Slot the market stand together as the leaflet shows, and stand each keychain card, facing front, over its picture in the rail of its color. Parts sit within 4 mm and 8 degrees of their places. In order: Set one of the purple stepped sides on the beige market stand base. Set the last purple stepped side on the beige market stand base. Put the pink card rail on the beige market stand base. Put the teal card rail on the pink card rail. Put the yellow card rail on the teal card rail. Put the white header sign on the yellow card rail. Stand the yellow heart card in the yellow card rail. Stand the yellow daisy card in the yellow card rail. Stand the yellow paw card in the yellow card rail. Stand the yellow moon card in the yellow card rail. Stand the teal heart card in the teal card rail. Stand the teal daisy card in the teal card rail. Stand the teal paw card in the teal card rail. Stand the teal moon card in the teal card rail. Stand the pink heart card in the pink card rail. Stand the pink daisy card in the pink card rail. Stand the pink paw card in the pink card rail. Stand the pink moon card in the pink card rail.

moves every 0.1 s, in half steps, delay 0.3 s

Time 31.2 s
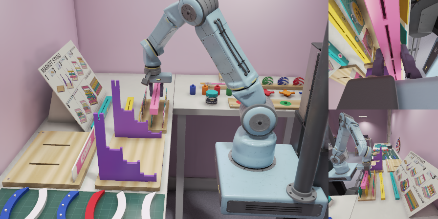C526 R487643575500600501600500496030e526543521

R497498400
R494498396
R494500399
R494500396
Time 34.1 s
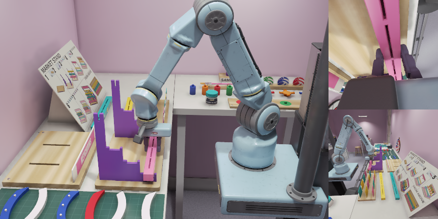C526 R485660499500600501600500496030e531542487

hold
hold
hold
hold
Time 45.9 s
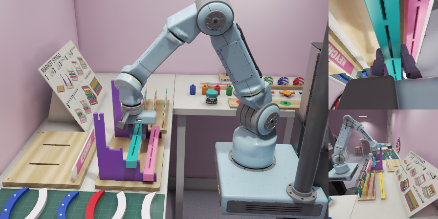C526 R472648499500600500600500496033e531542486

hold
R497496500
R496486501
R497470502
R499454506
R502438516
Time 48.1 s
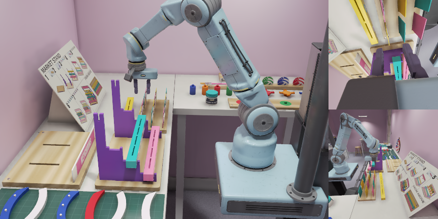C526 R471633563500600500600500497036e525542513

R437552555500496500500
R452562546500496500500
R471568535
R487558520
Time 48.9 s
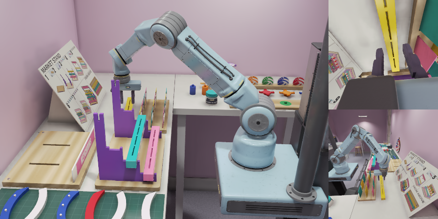C526 R454656584500600500600500501036e502564531

hold
R500514500
R499528498
R499538498
R500536500
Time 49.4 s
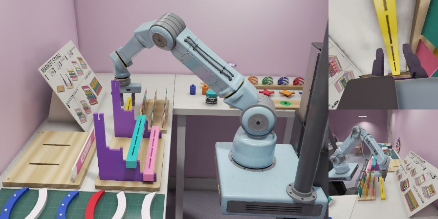C526 R454657584500600500600500501036e501565531

R503530500
R503524500
R502512499
hold
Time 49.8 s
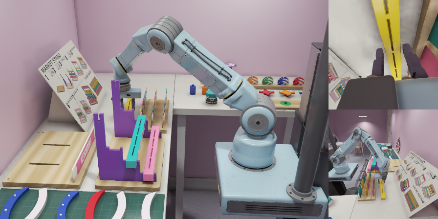C526 R454664584500600500600500501036e499569532

hold
R500500500500498500464
hold
hold
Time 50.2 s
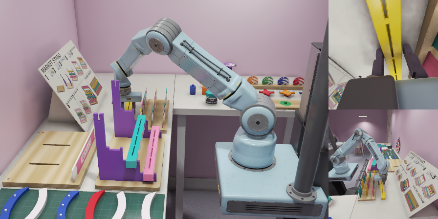C526 R454668584500600500600500501036e498570533

hold
hold
hold
R500478500
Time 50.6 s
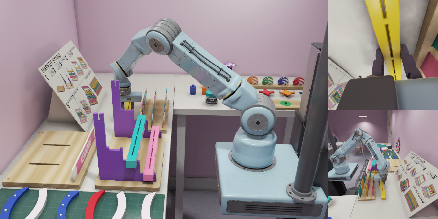C526 R454668584500600500600500502030e498570533

R500454500
R500432500
R500424500e521470482
R501432502
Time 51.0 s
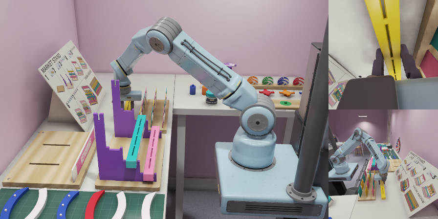C526 R454665584500600500600500502030e499569533

R502454499
R500476500
hold
hold
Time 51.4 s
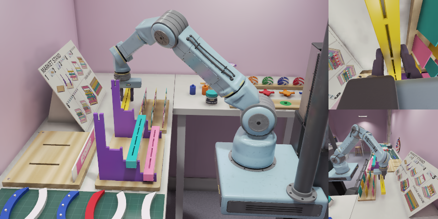C526 R454650584500600500600500502030e503563530

hold
R504474499
R509446498
R519424498
R530422497500502500500
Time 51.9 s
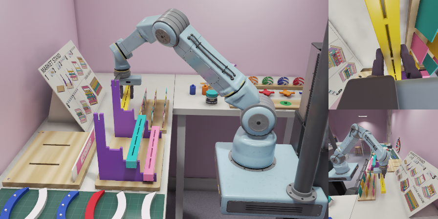C526 R454649584500600500600500502030e504562529

R555438493500504500500
R576464488499506498500
R577486472499506498500
R564496452500506500500
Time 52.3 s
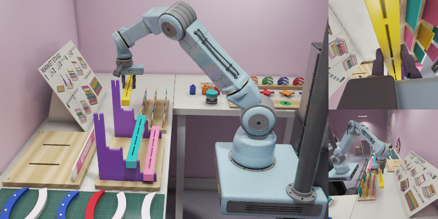C526 R458635583500600500600500501030e511555527

R539498425
R516498405499502498500
R499500393
R496500388
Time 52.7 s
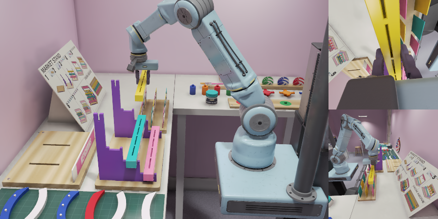C526 R473630578500600500600500497030e523545522

R495498391
R494498389
R494498392
R495498391
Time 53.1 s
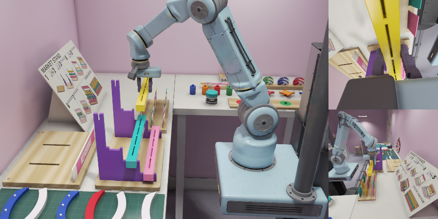C526 R475630556500600500600500496030e531539511

R494498389
R494500389
R491500392e510500457
R485498401e502506456
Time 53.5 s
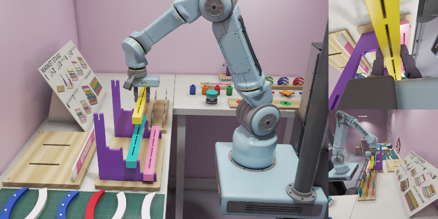C526 R474630532500600500600500496030e537536502

R464502422e479516463
R445506447
R443506468
R456504481500500500500
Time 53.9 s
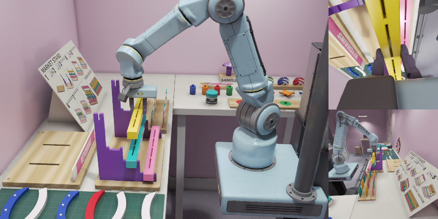C526 R472630509500600500600500496030e540536493

R475500494
R492500499
hold
hold
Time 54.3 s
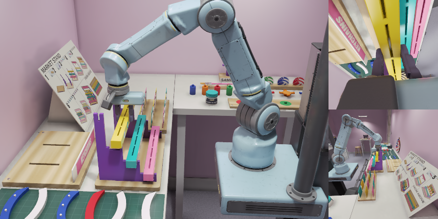C526 R461632500500600500600500496030e532541488

R498502501
R498506501
R498510501
R500514500
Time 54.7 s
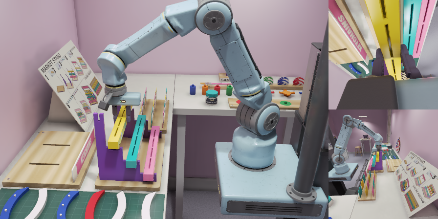C526 R460632500500600500600500496030e531542487

R500518500
R500520500
hold
R500504500
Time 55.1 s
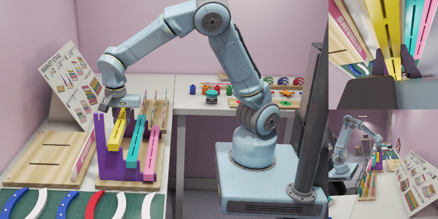C526 R460634500500600500600500496030e530543487

hold
hold
R500504500500500500510
R500504500500500500506
hold
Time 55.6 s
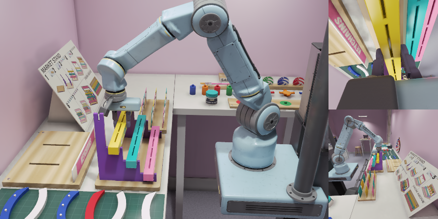C526 R460637500500600500600500496030e529543487

hold
hold
hold
R498492501
R496484501
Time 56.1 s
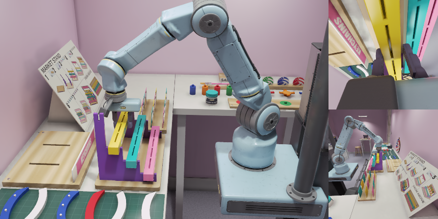C526 R460637500500600500600500496036e528544486

R496468501
R490456500500500500480
R460462500
R423480498
R400496498
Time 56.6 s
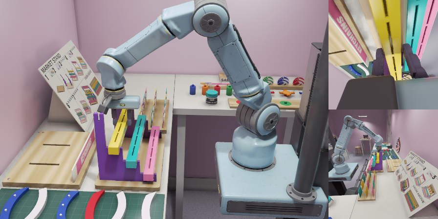C526 R459634500500600500600500496036e530543487

R399502499
R412522499
R432544499
R462566499
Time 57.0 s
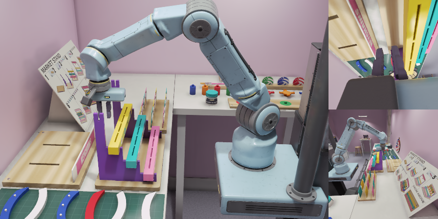C526 R445628499500600500600500496016e521548486

R482580499
R496570501
R500552500
R502526499
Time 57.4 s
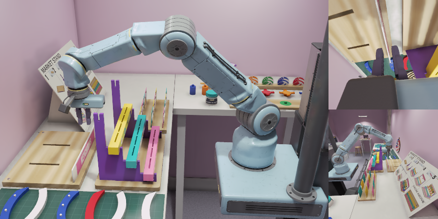C526 R431637499501600500600499496016e507560486

hold
hold
hold
hold
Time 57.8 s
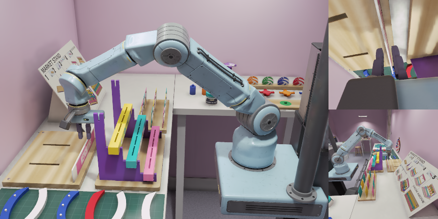C526 R430648499500600500600500496016e503564485

R500516500501500502500
R501532502
R501538502
R501536502
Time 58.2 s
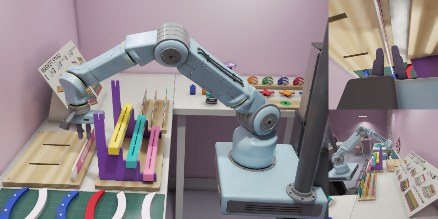C526 R430648499500600500600500496016e504564485

R503532500
R503524500
R503512500
hold
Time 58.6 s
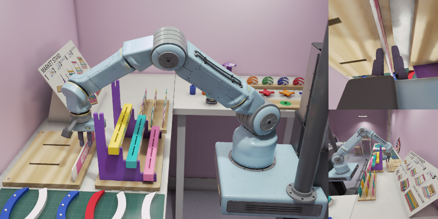C526 R430656499500600500600500496016e502567484

hold
R500500500500500500484
hold
hold
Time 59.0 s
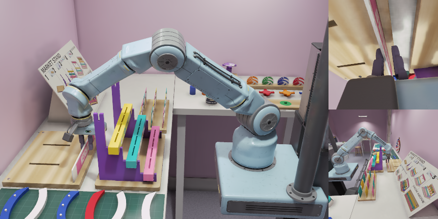C526 R431659499499600500600501496016e501568484

hold
hold
hold
hold
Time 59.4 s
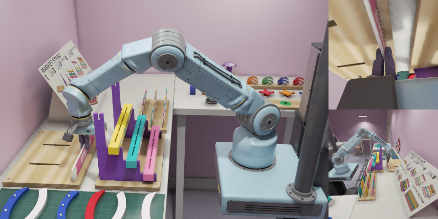C526 R431659499499600500600501496004e501568484

hold
R500482500
R500464500
R500446500
R500440500
R503448500
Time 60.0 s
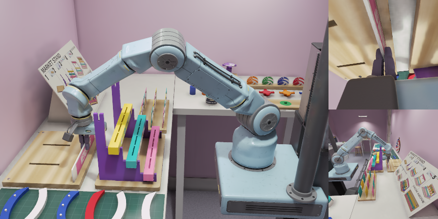C526 R431658499500600500600500496003e501567484

R504464499
R502482499
hold
hold
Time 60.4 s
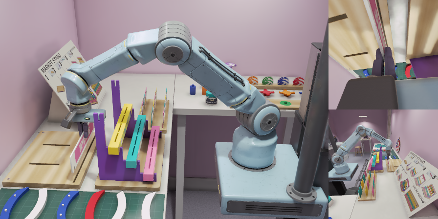C526 R431646499499600500600501496003e505562485

hold
R503478500
R507454500
R510426500
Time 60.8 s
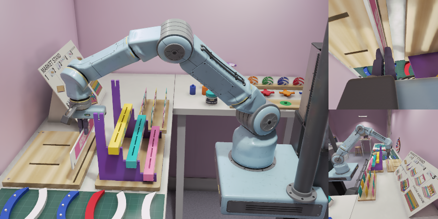C526 R431644499499600500600501496003e506561485

R510412500
R512402499
R512400499
R512400499
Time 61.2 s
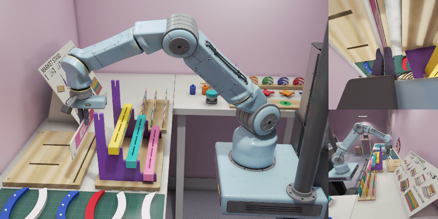C526 R433632499499600500600501496003e509558486

R513400500
R513402500
R517408500
R534430499
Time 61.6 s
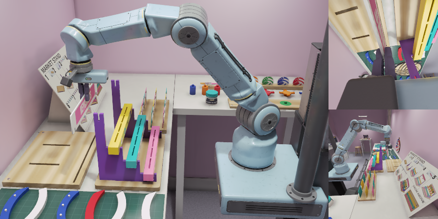C526 R435610499499600500600501496003e516551489

R553454497
R570482497
R575504496
R550522497
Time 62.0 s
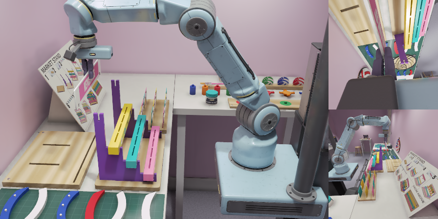C526 R441593499499600500600501496003e522547491

R519530498
R500522500
R500506500
hold
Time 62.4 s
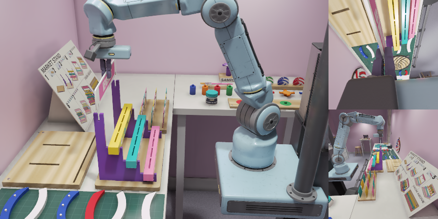C526 R454594498499600500600501496003e535539492

hold
R500502500
R498506501498500501500
R498510501
R500514500
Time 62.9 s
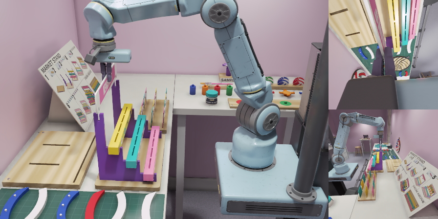C526 R454596498499600500600501496003e535539492

R500524500
R500532500
R500538500
R502536499
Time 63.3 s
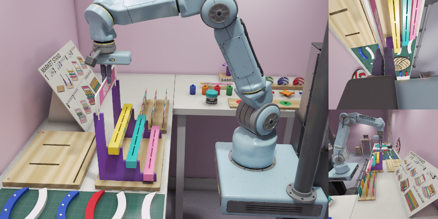C526 R454598499499600500600501496003e535539492

R500522500
hold
hold
R500502500500502500510
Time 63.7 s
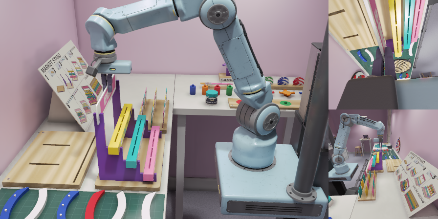C526 R454606498499600500600501496003e534539491

hold
R500502500500500500500
hold
hold
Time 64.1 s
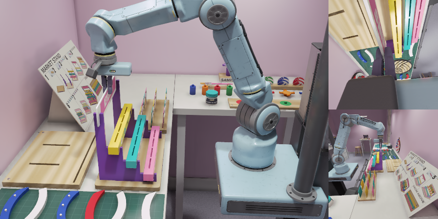C526 R454607499499600500600501496004e534539491

hold
R498476501
R501454504
R526456518
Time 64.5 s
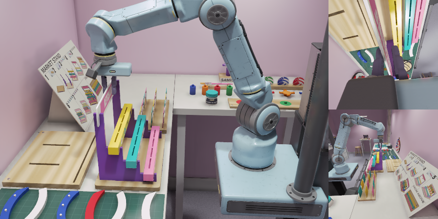C526 R454607499499600500600501496016e534540491

R557472535
R573488553497500500500
R568502567
R547516579493500500500
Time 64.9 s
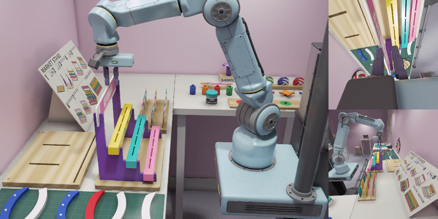C526 R457599501499600500600501496016e537538493

R532524589489500498500
R520530596486500498500
R514530598487500500500e472508519
R513530600486500501500
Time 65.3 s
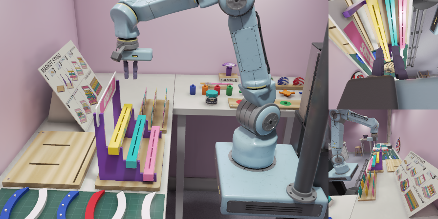C526 R470601517498600496600502496016e549533501

R515532599486500501500
R514532598487500500500
R512536592487500500500
R508548577490500500500
